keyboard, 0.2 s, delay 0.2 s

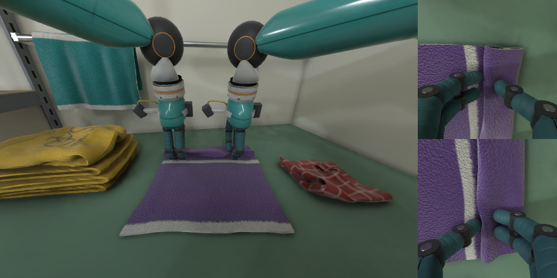R 68 184 337, 0 98 21, -2 -21 98, 15, tips 0 -17 146, 12 16 147, -12 16 147. L -76 180 332, 1 98 21, -1 -21 98, 16, tips 0 17 146, 12 -15 146, -12 -16 146. Base. Head 0 24. Camera 1071, 0 41 91, 100 0 0

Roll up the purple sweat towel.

L> r11 s1 k1 z12 thumb 0 8 1 index 0 -9 0 middle 0 -8 0
